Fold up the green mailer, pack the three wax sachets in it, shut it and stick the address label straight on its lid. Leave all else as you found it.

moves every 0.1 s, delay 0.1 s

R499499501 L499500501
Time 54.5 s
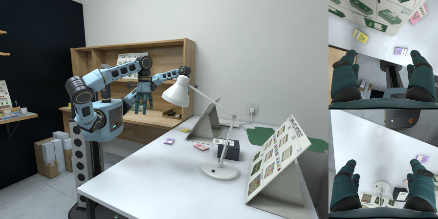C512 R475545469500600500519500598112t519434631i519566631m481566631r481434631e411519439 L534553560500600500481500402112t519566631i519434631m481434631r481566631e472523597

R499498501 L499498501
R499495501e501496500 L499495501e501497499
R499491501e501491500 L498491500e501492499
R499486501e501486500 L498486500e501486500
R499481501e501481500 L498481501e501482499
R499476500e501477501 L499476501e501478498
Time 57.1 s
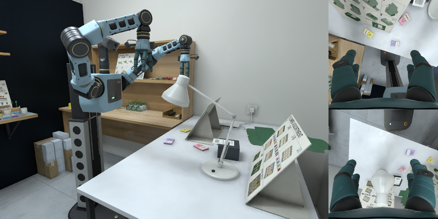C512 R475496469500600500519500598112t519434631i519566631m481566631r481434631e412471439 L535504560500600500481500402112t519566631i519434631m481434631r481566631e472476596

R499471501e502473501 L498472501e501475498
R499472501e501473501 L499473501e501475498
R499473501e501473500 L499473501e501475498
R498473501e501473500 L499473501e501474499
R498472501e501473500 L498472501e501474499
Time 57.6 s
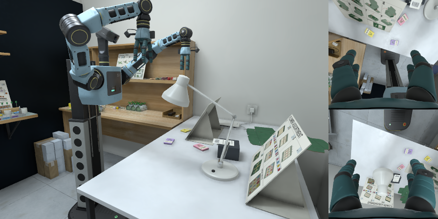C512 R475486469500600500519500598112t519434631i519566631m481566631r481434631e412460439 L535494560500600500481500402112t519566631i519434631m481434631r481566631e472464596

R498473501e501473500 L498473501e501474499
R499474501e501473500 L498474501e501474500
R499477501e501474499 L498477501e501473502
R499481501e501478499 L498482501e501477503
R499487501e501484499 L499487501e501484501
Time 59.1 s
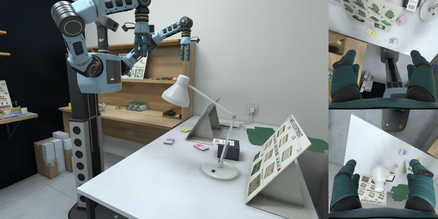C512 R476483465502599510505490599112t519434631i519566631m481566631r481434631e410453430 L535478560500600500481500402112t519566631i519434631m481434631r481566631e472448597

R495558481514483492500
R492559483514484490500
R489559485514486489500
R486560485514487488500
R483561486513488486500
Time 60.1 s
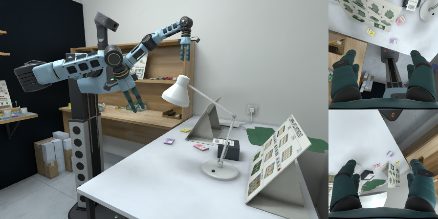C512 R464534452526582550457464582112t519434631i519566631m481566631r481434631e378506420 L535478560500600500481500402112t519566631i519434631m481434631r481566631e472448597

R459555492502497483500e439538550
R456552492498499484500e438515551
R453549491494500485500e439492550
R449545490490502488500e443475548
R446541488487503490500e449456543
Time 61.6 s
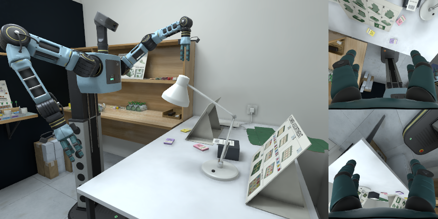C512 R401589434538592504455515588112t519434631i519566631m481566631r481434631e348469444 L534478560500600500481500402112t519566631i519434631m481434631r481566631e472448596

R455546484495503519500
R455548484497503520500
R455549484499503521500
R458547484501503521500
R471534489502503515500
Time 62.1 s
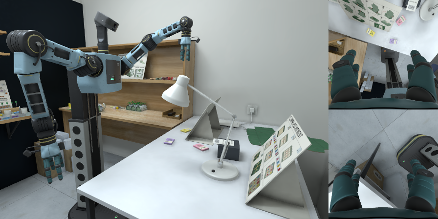C512 R383607427514599498455508589112t519434631i519566631m481566631r481434631e376476422 L535478560500600500481500402112t519566631i519434631m481434631r481566631e472448597

hold
R495506499500501503500
hold
hold
hold
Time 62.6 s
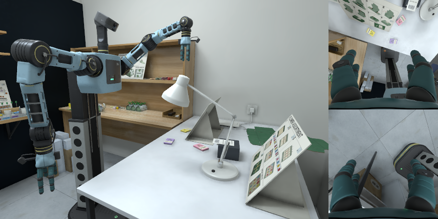C512 R376615424501600500456500590112t519434631i519566631m481566631r481434631e382484419 L535478560500600500481500402112t519566631i519434631m481434631r481566631e472448597

R515494513497506497500
R530489526494512494500
R541484535492517492500
R546482536492519492500
R550480533493520492500
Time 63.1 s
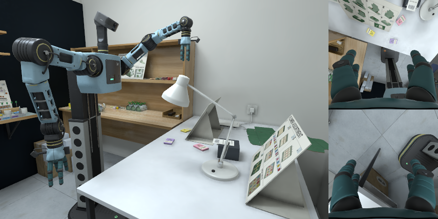C512 R386612432506600492469509595112t519434631i519566631m481566631r481434631e384483418 L535478560500600500481500402112t519566631i519434631m481434631r481566631e472448597

R552478527494520493500
R554477520495520495500
R556475514496520496500
R558474507497520498500
R559474503498520499500
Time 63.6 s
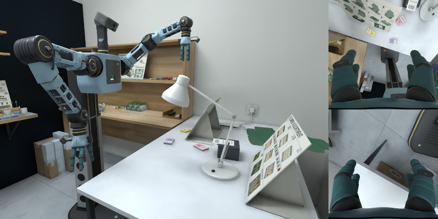C512 R409602440510598481499519598112t519434631i519566631m481566631r481434631e385482418 L534478560500600500481500402112t519566631i519434631m481434631r481566631e472448597

R559475500499521500500
R559475500500521500500
R558478506500519499500
R558480513500515498500
R557484520502508498500
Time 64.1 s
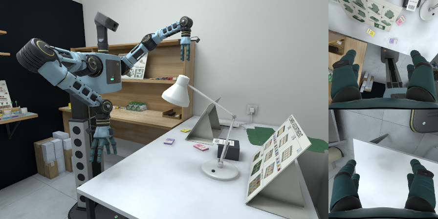C512 R432593440504597478526520594112t519434631i519566631m481566631r481434631e386487417 L534478560500600500481500402112t519566631i519434631m481434631r481566631e472448597

R558486523505501499500
R559486521509495500500
R560485516512492502500
R561484510514490503500e530533506
R558484506514490504500e535529508
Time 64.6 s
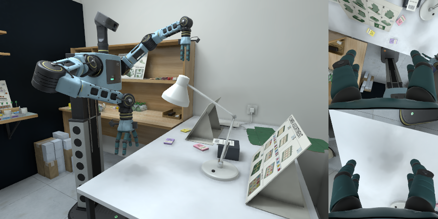C512 R460586447503599488527510596112t519434631i519566631m481566631r481434631e394505417 L535478560500600500481500402112t519566631i519434631m481434631r481566631e472448597

R542487504510493503500
hold
hold
hold
R499499501
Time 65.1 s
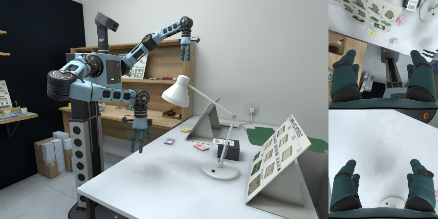C512 R473583448500600500519500598112t519434631i519566631m481566631r481434631e404512419 L535478560500600500481500402112t519566631i519434631m481434631r481566631e472448597

hold
B501500496
B504499485
B508497469
B513495454
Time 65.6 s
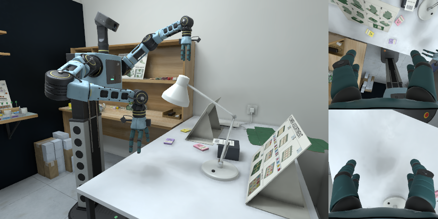C512 R472582447500600500521500598112t519434631i519566631m481566631r481434631e402512419 L535478557500600500479500402112t519566631i519434631m481434631r481566631e474448595

B516493442
B517492434
B518492431
B518493433
B516494439
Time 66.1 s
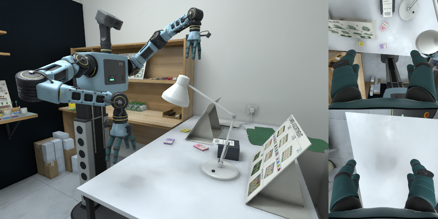C512 R453583423500600500544500590112t519434631i519566631m481566631r481434631e381512414 L542479515500600500456500410112t519566631i519434631m481434631r481566631e489448570

B513495449
B510496462
B506497477
B504499491
B507501499
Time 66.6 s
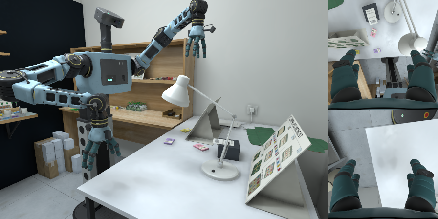C512 R439583412500600500557500582112t519434631i519566631m481566631r481434631e364512414 L540478489500600501443501418112t519566631i519434631m481434631r481566631e498448550

B514503500
B523504498
B532505497
B539506496
B544507495
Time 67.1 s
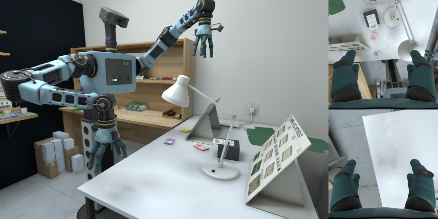C512 R449583407500600500558500582112t519434631i519566631m481566631r481434631e373513410 L551478484500600500443500418112t519566631i519434631m481434631r481566631e507449544

B548507495
B551508495
B553508495
B553508494
B551508494
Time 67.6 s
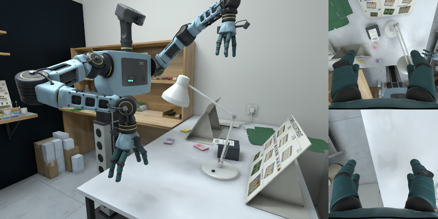C512 R469583396500600500559500581112t519434631i519566631m481566631r481434631e394513399 L572478471500600500441500419112t519566631i519434631m481434631r481566631e531448530

B548508495
B543507496
B537506496
B530505497
B523503498
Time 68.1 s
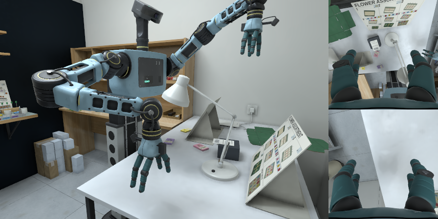C512 R491583383500600500561500579112t519434631i519566631m481566631r481434631e414512388 L596478455500600500440500420112t519566631i519434631m481434631r481566631e554448518

B515502498
hold
hold
hold
hold
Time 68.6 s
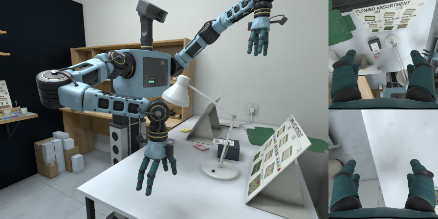C512 R495583380500600500561500579112t519434631i519566631m481566631r481434631e420512385 L599478452500600500439500421112t519566631i519434631m481434631r481566631e560448514

hold
hold
hold
hold
hold
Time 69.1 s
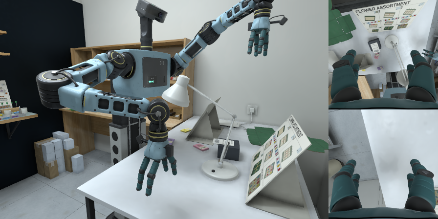C512 R495583380500600500561500579112t519434631i519566631m481566631r481434631e420512385 L600479452500600500439500421112t519566631i519434631m481434631r481566631e560448513

L508510518498492499500t500488500i500512500m500512500r500488500e512500524
L518522533496485499500e519499547
L526530546494480498500t500489500i500511500m500511500r500489500e524504563
L527531550493478498500t500489499i500510499m500510499r500489499e523511565
L526531550492477498500t500489500i500511500m500511500r500489500e521518562
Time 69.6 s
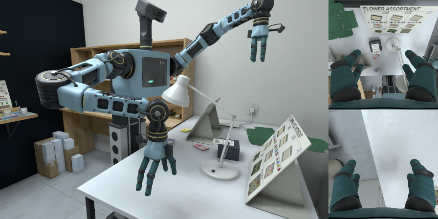C512 R495583380500600500561500579112t519434631i519566631m481566631r481434631e420512385 L606486462502600496453497412091t519553631i519446631m481446631r481554631e565448526

L525531549493477498500t500489500i500511500m500511500r500489500e519524558
L525531548493477498500t500488500i500512500m500512500r500488500e514527554
L526532548493478498500t500488500i500511500m500511500r500489500e512531550
L526532548493478498500t500488500i500511500m500511500r500489500
L526532548494477498500t500488500i500512500m500512500r500488500e504531543
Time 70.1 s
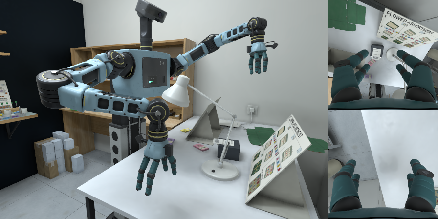C512 R495583380500600500561500579112t519434631i519566631m481566631r481434631e420512385 L618499482508599487485488402057t519535631i519462631m481462631r481538631e573457551

L526531548494477498500t500495500i500512500m500512500r500489500e501533541
L526532548494477498500t500496500i500505500m500505500r500495500e498531538
L526532548494477498500t500499500
L526532548494477498500t500494499i500505499m500505499r500494499
L526532548494477497500t500499500i500501500m500501500r500499500e492531530
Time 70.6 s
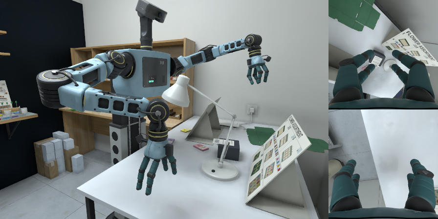C512 R495583380500600500561500579112t519434631i519566631m481566631r481434631e420512385 L630513501516597481518478404038t519526631i519472631m481472631r481528631e574471569

L526533547493477497500t500496499i500507498m500507498r500494498
L525535546493477497500t500502500i500501500m500501500r500499500
L524537545494477498500r500500501
L523539542494477498500i500498501m500498501r500501501
L523541540494477497500r500501500
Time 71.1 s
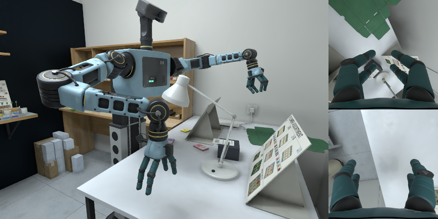C512 R495583380500600500561500579112t519434631i519566631m481566631r481434631e420512385 L642528520525594478547468418033t519525631i519476631m481476631r481524631e570483581

L522544538494477497500
L521546535494477497500
L519549532494477497500
L518552528493477497500
L516555524493477497500
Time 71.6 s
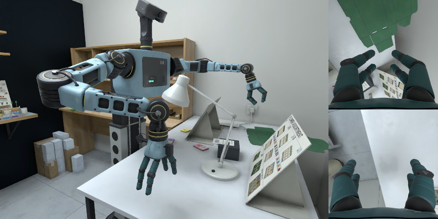C512 R495583380500600500561500579112t519434631i519566631m481566631r481434631e420512385 L652547535535591480570460441034t519525631i519475631m481475631r481525631e567490585

L515556520494478497500e506510494
Re500504501 L513558517495480497500e510511489
L512558514495484498500
L511559512497490498500
L511560511498495499500
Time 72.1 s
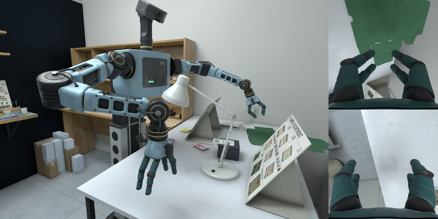C512 R495583380500600500561500579112t519434631i519566631m481566631r481434631e420513385 L659572543543589483582454467034t519525631i519475631m481475631r481525631e570494582

L511560510
L511557510500499499500
L507541507
L503522503
hold
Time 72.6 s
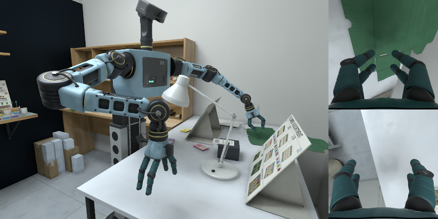C512 R495583380500600500561501579112t519434631i519566631m481566631r481434631e420513385 L664594547544589484583453470034t519525631i519475631m481475631r481525631e576503571

hold
hold
hold
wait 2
L499498499
hold
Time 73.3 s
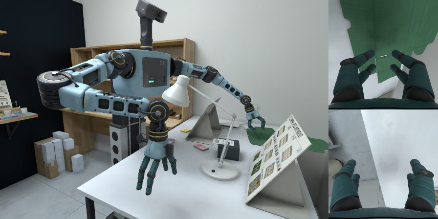C512 R495583380500600500561500579112t519434631i519566631m481566631r481434631e420513385 L664595547544588484583453470034t519525631i519475631m481475631r481525631e577504569

hold
L498498500
hold
hold
L499499500
L499504501
